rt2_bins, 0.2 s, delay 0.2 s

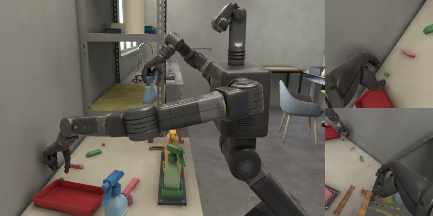R 341 -258 342, 0 0 -100, 100 0 0, 31, tips 15 24 124, 23 70 125, 6 69 125, -10 40 66, -21 39 60. L 679 97 61, 0 0 -100, -90 43 0, 44, tips 15 -17 124, 23 -76 125, 6 -76 125, -10 -40 66, -22 -39 60. Base. Camera 260 1038 564, 2 -96 -26, -100 -3 0

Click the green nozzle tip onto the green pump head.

0 128 128 128 128 128 128 173 128 128 128 128 128 128 128 128 128 128 128 128 128 128 128 128 128 115 128 128 128 181 128 126 128 128 132 128 128 132 128 128 128 128 128 128 128 128 128 128
